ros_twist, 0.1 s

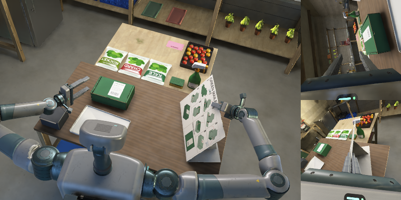R 637 -452 250, 63 47 -62, 16 -85 -50, 3. L 657 264 221, 85 -50 -14, -12 7 -99, 69. Base. Camera -429 -184 1529, 62 5 -78, 16 -98 7

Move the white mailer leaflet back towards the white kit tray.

right_twist: {linear: {x: 0.057, y: 0.193, z: 0.030}, angular: {x: 0.00, y: -0.02, z: 0.97}}
right_gripper: {position: 0.000}
left_twist: {linear: {x: 0.000, y: 0.000, z: 0.000}, angular: {x: 0.00, y: 0.00, z: 0.00}}
left_gripper: {position: 0.069}
cmd_vel: {linear: {x: 0.000, y: 0.000}, angular: {z: 0.00}}
